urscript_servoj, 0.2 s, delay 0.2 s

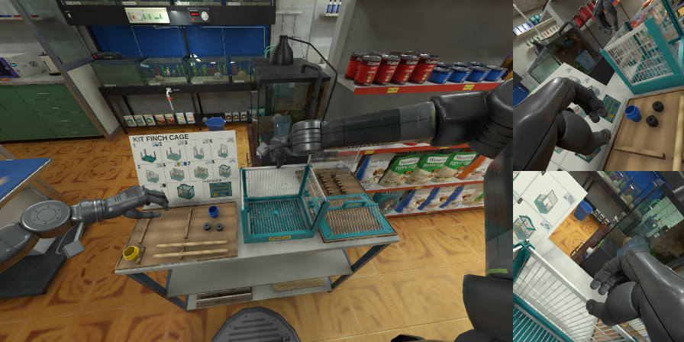R joints 115 36 -121 110 54 -52 81, 530 -117 238, 16 0 -99, 97 19 16, 14, tips 15 32 124, 21 62 125, 4 61 125, -13 62 122, -27 64 109. L joints 2 76 -14 113 124 -34 -60, 406 266 172, 27 -39 -88, -51 72 -47, 16, tips 15 -31 125, 24 -62 125, 6 -62 125, -10 -40 66, -21 -39 60. Torso joints 381. Base. Head -5 43. Camera 75 -5 628, 73 -6 -68, -9 -100 0
servoj([2.0116, 0.6344, -2.1203, 1.9215, 0.9450, -0.8993, 1.4065]) # right
rq_move(217) # right
set_thumb([0.015, 0.032, 0.124]) # right
set_index([0.021, 0.062, 0.125]) # right
set_middle([0.004, 0.061, 0.125]) # right
set_ring([-0.013, 0.062, 0.122]) # right
set_little([-0.027, 0.064, 0.109]) # right
servoj([0.0405, 1.3271, -0.2494, 1.9774, 2.1670, -0.5933, -1.0386]) # left
rq_move(213) # left
set_thumb([0.015, -0.031, 0.125]) # left
set_index([0.024, -0.062, 0.125]) # left
set_middle([0.006, -0.062, 0.125]) # left
set_ring([-0.010, -0.040, 0.066]) # left
set_little([-0.021, -0.039, 0.060]) # left
set_torso([0.381])
set_base([0.000, 0.000, 0.0000])
set_head([-0.0861, 0.7509])

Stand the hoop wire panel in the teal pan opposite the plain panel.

servoj([2.0801, 0.7473, -2.1601, 1.8553, 1.0411, -0.8143, 1.2331]) # right
set_thumb([0.015, 0.031, 0.124]) # right
set_index([0.021, 0.062, 0.126]) # right
servoj([0.0427, 1.3262, -0.2523, 1.9780, 2.1640, -0.5924, -1.0365]) # left
rq_move(212) # left
set_middle([0.006, -0.062, 0.126]) # left
set_base([0.000, 0.000, -0.0001])
set_head([-0.0854, 0.7491])
